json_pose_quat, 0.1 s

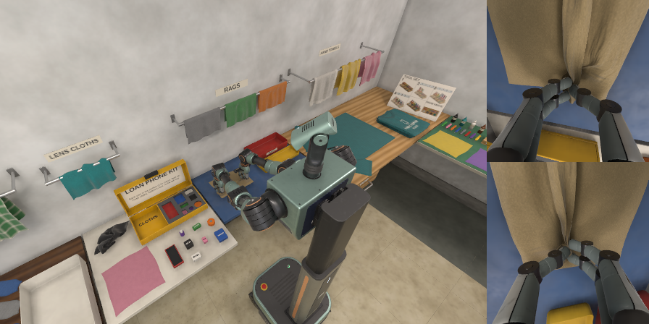R 651 -101 802, 16 -1 -99, 99 -1 16, 0, tips 0 -5 144, 12 9 146, -12 6 146. L 656 99 802, 18 0 -98, -98 1 -18, 0, tips 0 10 145, 12 -2 147, -12 -3 146. Base. Camera -324 583 2072, 59 -42 -69, -60 -80 -3
{"right": {"position": [0.651, -0.101, 0.802], "rotation": [0.060, 0.708, 0.701, 0.057], "gripper": 0.000, "thumb": [0.000, -0.005, 0.144], "index": [0.012, 0.009, 0.146], "middle": [-0.012, 0.006, 0.146]}, "left": {"position": [0.656, 0.099, 0.802], "rotation": [0.064, -0.700, 0.708, -0.063], "gripper": 0.000, "thumb": [0.000, 0.010, 0.145], "index": [0.012, -0.002, 0.147], "middle": [-0.012, -0.003, 0.146]}, "base": [0.000, 0.000, 0.000]}

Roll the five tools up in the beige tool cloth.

{"right": {"position": [0.650, -0.101, 0.805], "rotation": [0.061, 0.708, 0.701, 0.056], "thumb": [0.000, -0.006, 0.142], "index": [0.012, 0.009, 0.145], "middle": [-0.012, 0.008, 0.144]}, "left": {"position": [0.656, 0.099, 0.804], "rotation": [0.065, -0.700, 0.709, -0.061], "thumb": [0.000, 0.007, 0.142], "index": [0.012, -0.004, 0.144], "middle": [-0.012, -0.006, 0.144]}}
